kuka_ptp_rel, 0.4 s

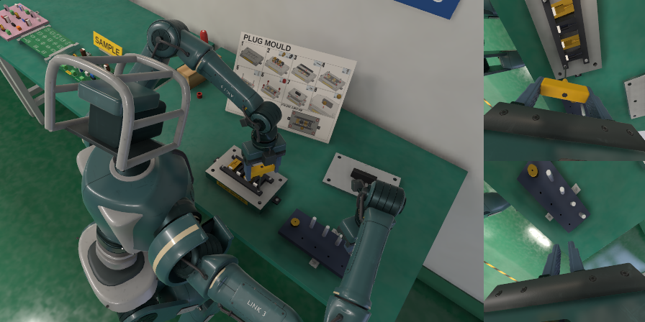R joints 130 76 -108 104 -75 109 -46, 381 -401 182, -1 0 -100, 97 -24 -1, 16. L joints 144 -6 -121 94 -28 61 144, 344 -89 154, -2 -6 -100, 97 -24 -1, 75. Torso joints 260. Base. Camera -48 -517 944, 37 49 -79, 82 -57 2

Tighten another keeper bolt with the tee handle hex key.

R: PTP_REL {A1 -0.16, A2 -0.21, A3 -0.09, A4 -0.36, A5 -0.02, A6 -0.11, A7 -0.19}
L: PTP_REL {A1 -1.06, A2 -0.41, A3 -0.76, A4 1.01, A5 -1.04, A6 -2.05, A7 -0.45}
L: GRIP(65.8)
